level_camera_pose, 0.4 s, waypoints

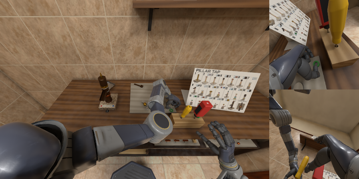R 331 437 172, -46 -7 89, -5 -99 -11, 96, tips 15 -12 123, 21 106 124, 4 106 125, -13 107 122, -28 104 102. L 282 572 384, 4 97 -26, -98 0 -18, 18, tips 17 -24 107, 17 -70 107, 6 -44 74, -10 -40 66, -21 -39 60. Base. Head 18 44. Camera 611, 0 70 72, 100 0 0
R583609293454493589495401489096t500500500i500500500m500500500r500500500l500500500 L570643346504597474402500482018t500500500i500500500m500500500r500500500l500500500 B500500500 E500500

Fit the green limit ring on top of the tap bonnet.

L571652346m500500501l500500499
